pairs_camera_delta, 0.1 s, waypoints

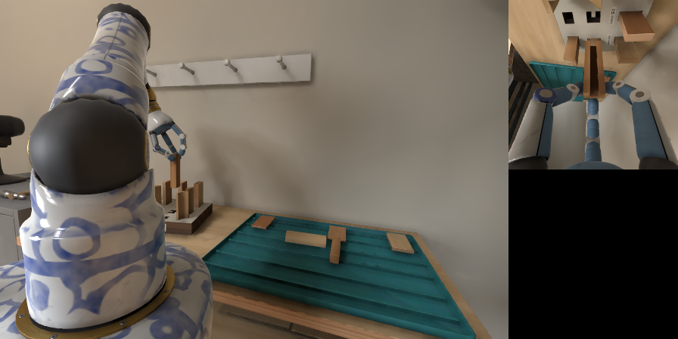R -248 -48 815, 50 87 6, 56 -37 74, 25, tips 0 -22 146, 20 13 147, -13 7 143. Base. Camera 314, 3 -99 -15

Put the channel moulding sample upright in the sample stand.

position x=-12 y=+50 z=+11 rotation rx=+0.1 ry=-0.4 rz=+0.1 grip=-14 thumb thumb_x=+0 thumb_y=+6 thumb_z=-2 index index_x=-7 index_y=-10 index_z=-4 middle middle_x=+0 middle_y=+0 middle_z=+0 | base forward=+0 left=-1 turn_left=+0.0
